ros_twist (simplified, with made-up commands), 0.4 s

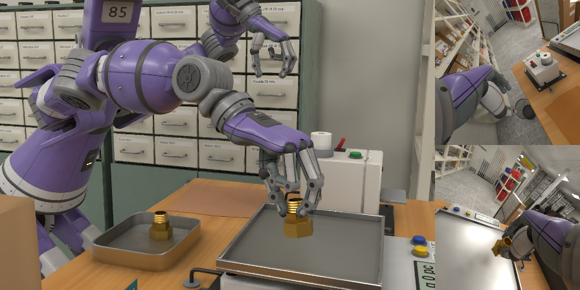R 738 -525 129, 26 -11 -96, 89 -36 28, 19, tips 15 27 124, 24 62 125, 6 59 124, -10 41 61. L 573 -3 276, 0 0 -100, -100 0 0, 42, tips 15 -18 124, 24 -75 125, 7 -75 125, -10 -40 66. Camera 842 -1110 333, -34 92 -20, 94 34 0

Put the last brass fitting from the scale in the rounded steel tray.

right_twist: {linear: {x: -0.023, y: 0.003, z: 0.030}, angular: {x: 0.00, y: 0.00, z: 0.00}}
right_gripper: {position: 0.003}
right_thumb: {thumb_x: 0.001, thumb_y: 0.019, thumb_z: -0.007}
right_index: {index_x: -0.004, index_y: -0.013, index_z: -0.003}
right_middle: {middle_x: -0.001, middle_y: -0.011, middle_z: -0.004}
right_ring: {ring_x: 0.000, ring_y: 0.004, ring_z: -0.007}
left_twist: {linear: {x: 0.000, y: 0.000, z: 0.000}, angular: {x: 0.00, y: 0.00, z: 0.00}}
left_gripper: {position: 0.042}
left_thumb: {thumb_x: 0.000, thumb_y: 0.000, thumb_z: 0.000}
left_index: {index_x: 0.000, index_y: 0.000, index_z: 0.000}
left_middle: {middle_x: 0.000, middle_y: 0.000, middle_z: 0.000}
left_ring: {ring_x: 0.000, ring_y: 0.000, ring_z: 0.000}
